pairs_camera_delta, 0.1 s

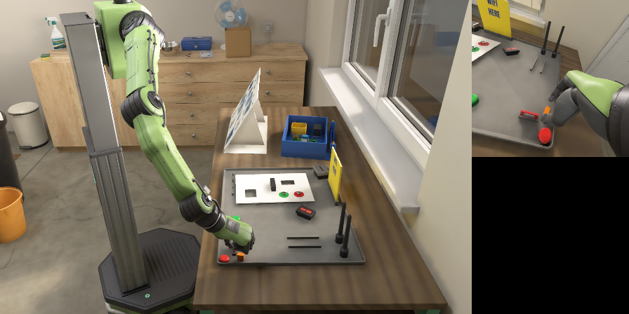R 11 258 1103, 4 69 72, 99 9 -13, 19, tips 16 23 124, 15 70 126, 7 43 74, -10 40 66. Base. Camera 825, -2 -87 -49

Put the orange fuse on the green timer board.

position x=+2 y=+6 z=+3 rotation rx=+0.0 ry=+2.1 rz=+0.5 grip=+1 thumb thumb_x=+0 thumb_y=+0 thumb_z=+0 index index_x=+0 index_y=+0 index_z=+0 middle middle_x=+0 middle_y=+0 middle_z=+0 ring ring_x=+0 ring_y=+0 ring_z=+0 | base forward=+0 left=+0 turn_left=+0.0
